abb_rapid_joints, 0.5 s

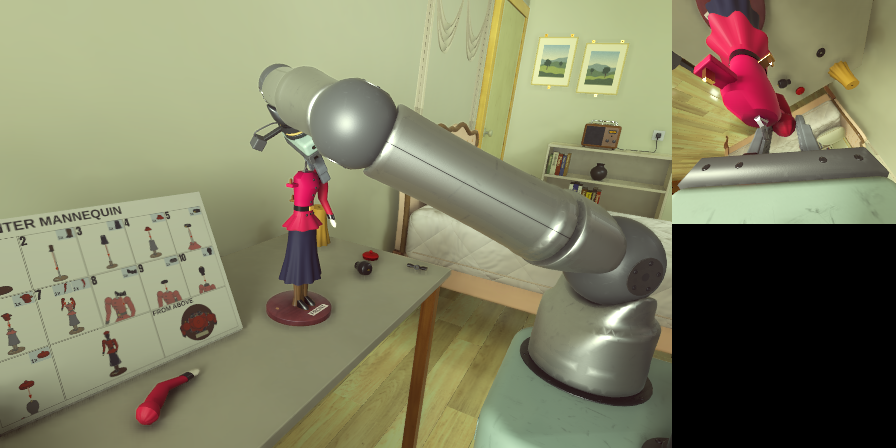R joints -42 67 -91 85 -144 -70 -100, 598 -151 314, -4 -62 -79, 88 -39 26, 33. Torso joints 471. Base. Camera 74 651 487, 49 -82 -29, -85 -52 7
MoveAbsJ [-42.3,66.6,-91.4,84.6,-143.5,-69.8,-100.0], vmax, fine, tool0;
g_MoveTo 32.9;
Set_torso [470.7];
Set_base [0.0,0.0,0.0];

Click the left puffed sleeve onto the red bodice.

MoveAbsJ [-41.7,65.6,-91.3,83.4,-144.0,-71.6,-100.5], vmax, fine, tool0;
g_MoveTo 27.0;
Set_torso [469.6];
Set_base [0.0,-0.1,0.0];
